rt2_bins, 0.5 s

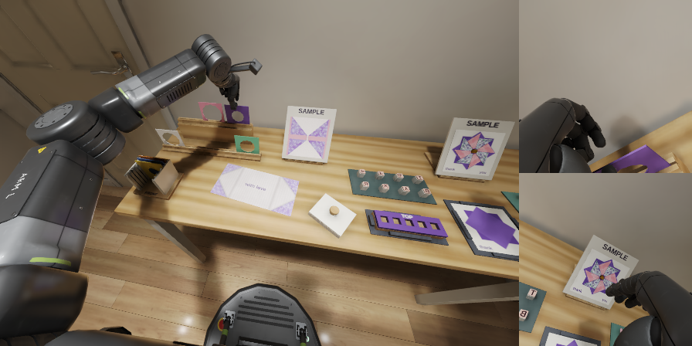R 423 -532 266, 0 0 -100, 95 -30 0, 96, tips 15 -12 123, 21 106 124, 4 106 125, -13 107 122, -28 104 102. L 706 172 167, 11 0 -99, -99 -6 -11, 11, tips 18 -28 107, 18 -65 108, 6 -43 74, -10 -40 66, -21 -39 60. Base. Camera 135 9 491, 63 9 -77, 13 -99 -2

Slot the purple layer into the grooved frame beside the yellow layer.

0 128 128 128 128 128 128 0 128 128 128 128 128 128 128 128 128 128 128 128 128 128 128 127 129 116 128 128 126 250 128 124 128 129 135 128 128 128 128 128 128 128 128 128 128 128 128 128
